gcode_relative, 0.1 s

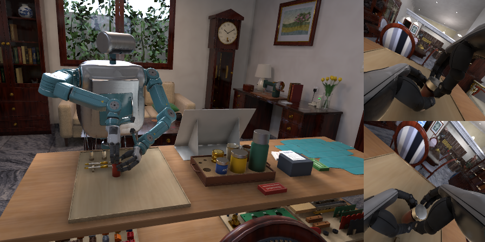R 586 -139 915, 0 -1 -100, 93 -36 0, 45, tips 15 16 124, 24 77 125, 6 77 125. L 588 -130 878, 8 -95 -31, -100 -9 0, 31, tips 16 -23 124, 24 -69 125, 7 -69 125. Base. Camera 1592 -426 1391, -82 50 -28, 50 86 6

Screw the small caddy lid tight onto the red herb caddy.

T1 G91 G1 X0.0 Y0.0 Z0.0 A0.0 B0.1 C11.2 S45.3
T2 G91 G1 X0.0 Y0.0 Z0.0 A0.0 B0.0 C0.0 S16.1
